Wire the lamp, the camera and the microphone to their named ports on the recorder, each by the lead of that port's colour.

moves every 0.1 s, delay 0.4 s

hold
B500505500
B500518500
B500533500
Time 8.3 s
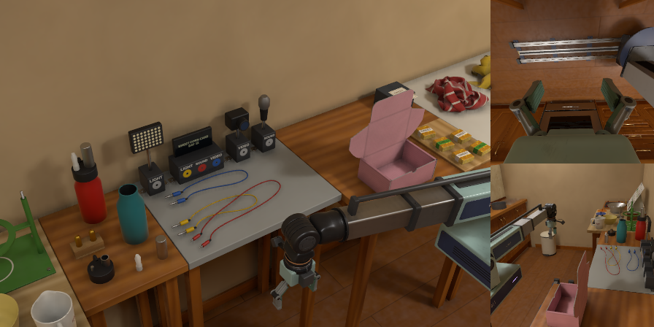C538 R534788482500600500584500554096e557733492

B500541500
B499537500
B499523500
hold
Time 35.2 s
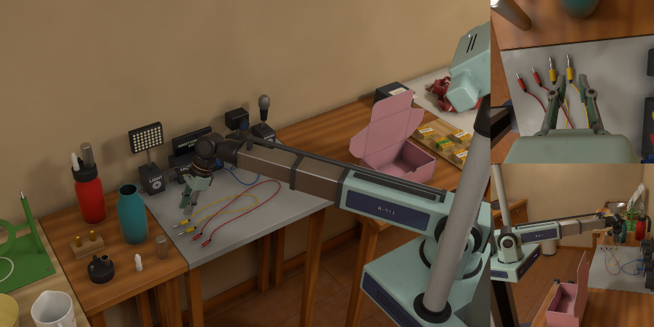C538 R455800578465592479448500586023e497748580

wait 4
R500506500
R500512500
R500520501
R501525501
R501524501
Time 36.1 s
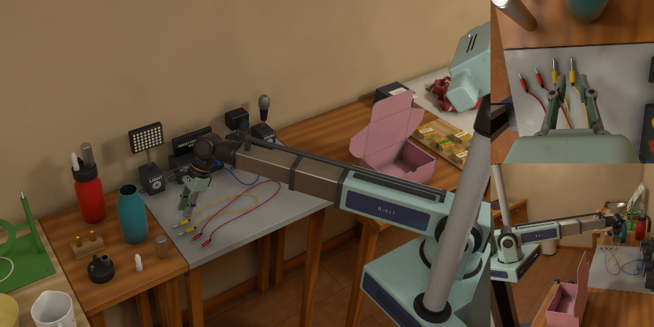C538 R454800577466591478446500584023e497748579

R500520500
hold
R500506500
R500502500
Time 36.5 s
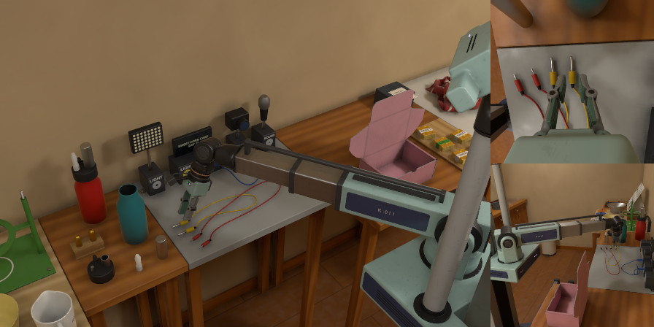C538 R455805577466591478446500584023e497752579

hold
hold
hold
R500500500500500500477
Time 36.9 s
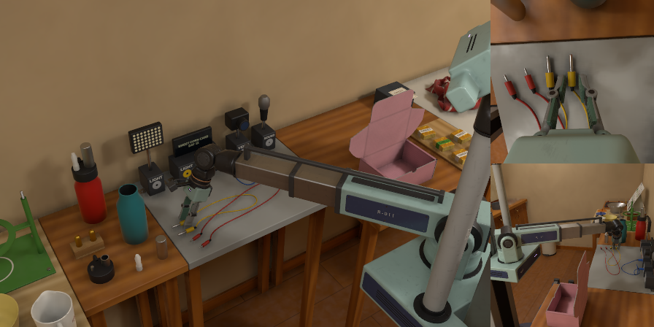C538 R455810577466591478446500584023e497757579

hold
hold
hold
hold
hold
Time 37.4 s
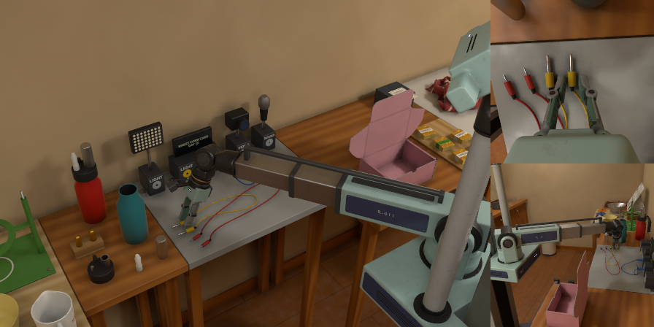C538 R455810577466591478446500584018e497757579

R500496501
R498488503
R496476508500501500500
R494464513500504500500
R495460519500512500500
R498464524500523500500
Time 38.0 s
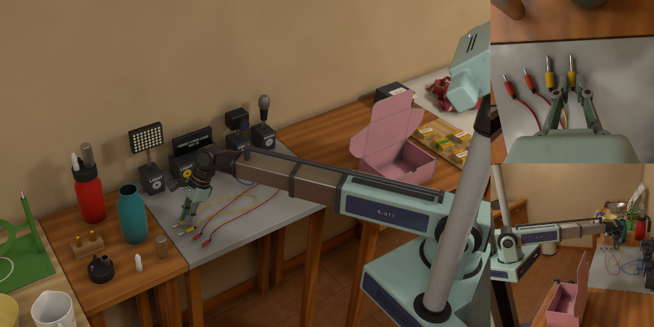C538 R455810577466591478446500584013e497757580

R503474527500532500500
R506485528500538500500
R509493527500540501500
R510498526500541501500
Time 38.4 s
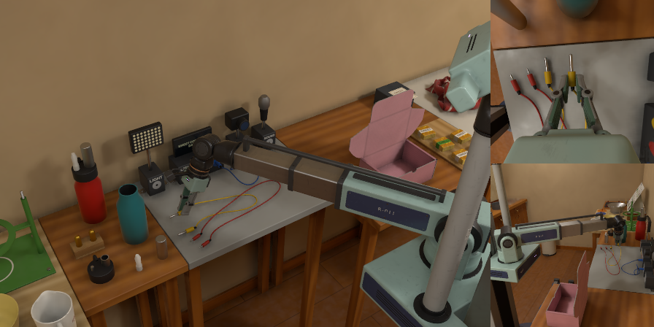C538 R453800581465591480449500586013e496748582

R510499526500541500500
R510500525500542500500
R510500525501542500500
R511500525501542500500
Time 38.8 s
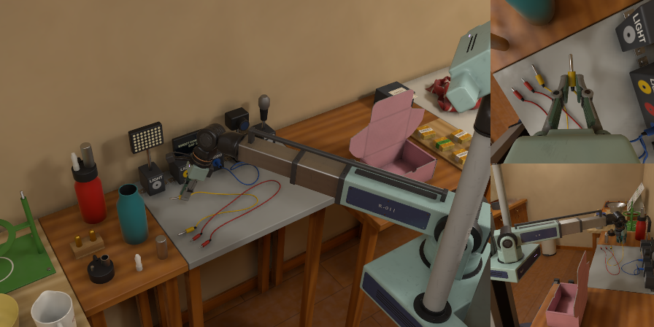C538 R454794590460592494486500599013e499743582

R511501526500541500500
R511502526500541500500
R508507527500538500500
R503515528500533500500
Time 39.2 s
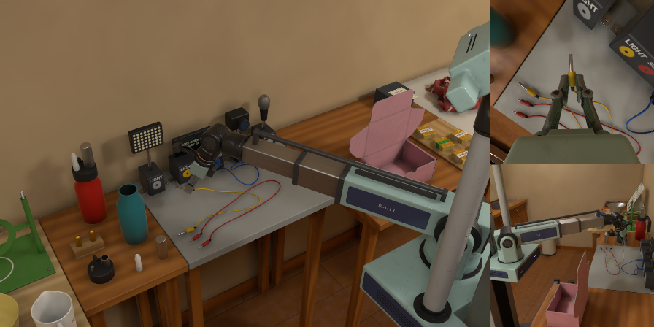C538 R458794598462592513532500595013e502743580

R498521527500524500500
R494522522
R494517515
R496510508
